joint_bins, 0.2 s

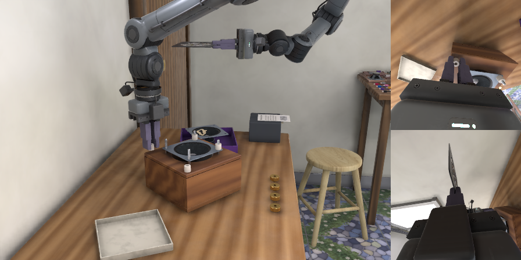R joints 20 43 -76 116 51 -18 117, 505 -100 345, 95 32 0, 0 0 -100, 1. L joints 70 23 -100 42 -65 1 -106, 595 295 133, 0 0 -100, -59 -81 0, 14. Torso joints 609. Base. Camera 219 1211 508, 25 -91 -33, -97 -26 -2

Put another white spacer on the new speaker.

128 128 128 128 128 128 128 1 137 140 134 153 117 121 138 1 128 128 128 128
